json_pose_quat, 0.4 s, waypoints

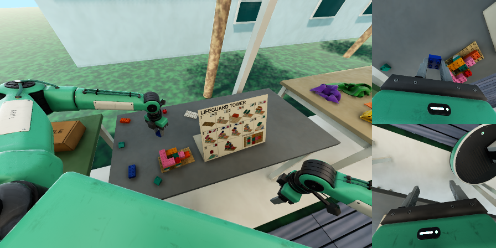R 361 -325 79, 0 -1 -100, -84 54 -1, 80. L 501 272 127, 0 0 -100, -26 -97 0, 30. Base. Head 15 48. Camera 130 20 667, 65 17 -74, 26 -97 0
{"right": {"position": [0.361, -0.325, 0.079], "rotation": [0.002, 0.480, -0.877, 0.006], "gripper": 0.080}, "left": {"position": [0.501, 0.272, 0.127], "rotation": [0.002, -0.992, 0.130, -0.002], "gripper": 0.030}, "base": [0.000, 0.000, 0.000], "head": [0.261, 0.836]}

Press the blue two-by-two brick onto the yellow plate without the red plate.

{"right": {"position": [0.362, -0.325, 0.079]}, "left": {"position": [0.454, 0.213, 0.120], "rotation": [0.001, -0.927, 0.376, 0.001], "gripper": 0.000}, "head": [0.259, 0.836]}
